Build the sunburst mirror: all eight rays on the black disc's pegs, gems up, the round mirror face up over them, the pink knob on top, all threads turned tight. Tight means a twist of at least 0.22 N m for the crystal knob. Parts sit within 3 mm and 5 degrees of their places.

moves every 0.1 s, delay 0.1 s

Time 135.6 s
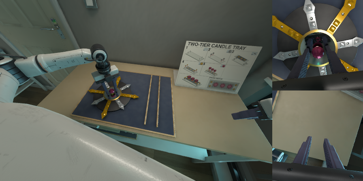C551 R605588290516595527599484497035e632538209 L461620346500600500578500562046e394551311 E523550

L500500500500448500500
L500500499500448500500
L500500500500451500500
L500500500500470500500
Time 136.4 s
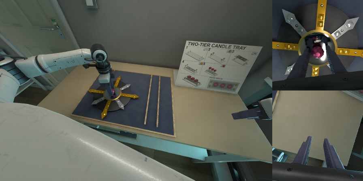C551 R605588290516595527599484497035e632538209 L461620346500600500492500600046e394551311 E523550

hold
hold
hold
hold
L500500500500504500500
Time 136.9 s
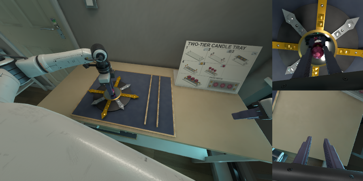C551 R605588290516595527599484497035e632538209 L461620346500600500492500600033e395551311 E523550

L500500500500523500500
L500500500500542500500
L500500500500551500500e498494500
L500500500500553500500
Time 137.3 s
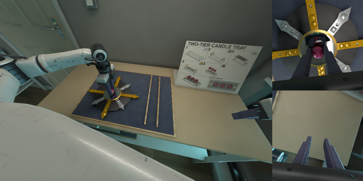C551 R605588290516595527599484497035e632538209 L461620346500600500516500599033e395551311 E523550

L500500500500552500500
L500500499500552500500
L500500499500553500500
L500500499500553500500
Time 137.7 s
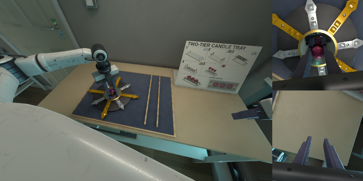C551 R605588290516595527599484497035e632538209 L461620346500600500587500549033e395550312 E523550

L500500499500553500500
L500500499500552500500
L499500499500552500500
L499500499500553500500
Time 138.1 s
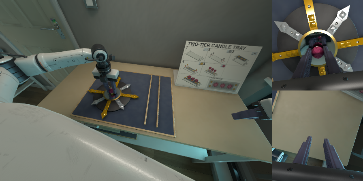C551 R605588290516595527599484497035e632538209 L461620346500600500596500471033e395550312 E523550

L499500499500553500500e499495500
L499500499500552500500
L499500499500552500500
L499500500500553500500
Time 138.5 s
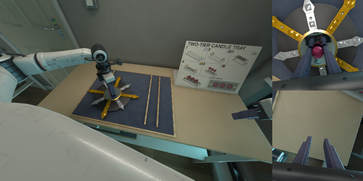C551 R605588290516595527599484497035e632538209 L461620346500600500545500411033e394549312 E523550

L499500500500553500500
L499500500500552500500
L499500500500552500500
L499500500500553500500
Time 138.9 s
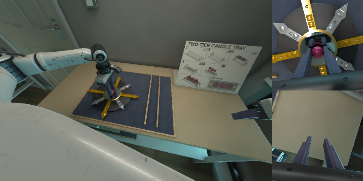C551 R605588290516595527599484497035e632538209 L461620346500600500476500403033e394548312 E523550

L499500500500553500500
L499500500500552500500e500495501
L499500501501552500500
L499500501501553500500
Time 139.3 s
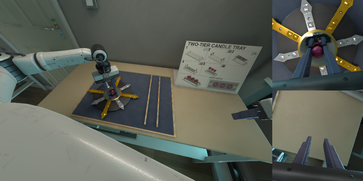C551 R605588290516595527599484497035e632538209 L461620346500600500409500459033e394547312 E523550

L499500501500553500500
L500500501500552500500
L500500501501552500500
L500500501501549500500
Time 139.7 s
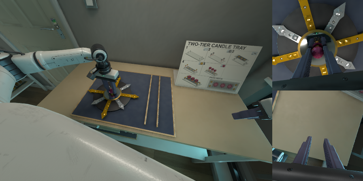C551 R605588290516595527599484497035e632538209 L461620346500600500407500538033e394547312 E523550

L500500500500531500500
hold
hold
hold
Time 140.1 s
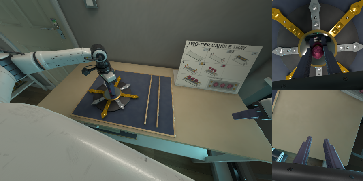C551 R605588290516595527599484497035e632538209 L461620346500600500435500576033e394547312 E523550

L500500500500500500513
hold
hold
hold
L500500500500488500500
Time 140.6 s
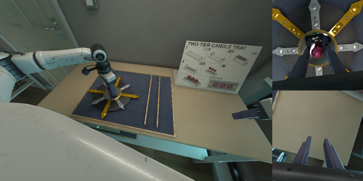C551 R605588290516595527599484497035e632538209 L461620346500600500435500576046e394547312 E523550

L500500500500467500500
L500500500500452500500
L500500500500448500500e500499500
L500500500500448500500
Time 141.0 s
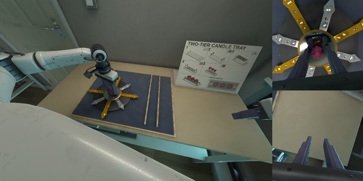C551 R605588290516595527599484497035e632538209 L461620346500600500409500541046e394547312 E523550

L500500500500447500500
L500500500500447500500
L500500500500448500500
L500500500500448500500
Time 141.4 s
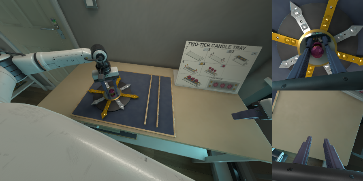C551 R605588290516595527599484497035e632538209 L461620346500600500407500462046e394548312 E523550

L500500500500447500500e499497500
L500500500500447500500
L501500500500448499500
L500500500500448499500
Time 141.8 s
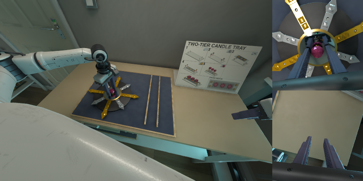C551 R605588290516595527599484497035e632538209 L461620346500600500463500407046e394548312 E523550

L500500500500447500500
L500500500500447500500
L500500500500448500500
L500500500500448500500
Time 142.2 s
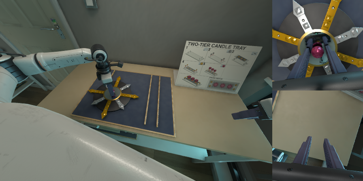C551 R605588290516595527599484497035e632538209 L461620346500600500542500409046e394549312 E523550

L500500500500448500500
L500500500500447500500e501498501
L500500500500447500500
L500500500500448500500
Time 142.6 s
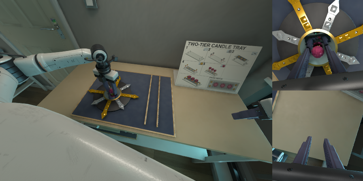C551 R605588290516595527599484497035e632538209 L461620346500600500595500467046e394549312 E523550

L500500500500448500500
L500500500500448500500
L500500500500447500500
L500500500500447500500
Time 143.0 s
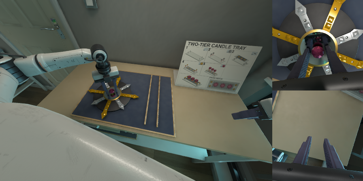C551 R605588290516595527599484497035e632538209 L461620346500600500593500536046e394550311 E523550

L500500500500448500500
L500500500500448500500
L500500500499448500500e501499501
L500500500499460500500
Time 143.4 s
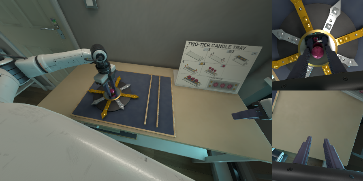C551 R605588290516595527599484497035e632538209 L461620346500600500529500596046e394551311 E523550

L500500500500481500500
hold
hold
L500500500500500500474
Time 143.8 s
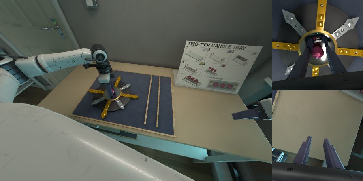C551 R605588290516595527599484497035e632538209 L461620346500600500492500600046e394551311 E523550

hold
hold
hold
hold
hold
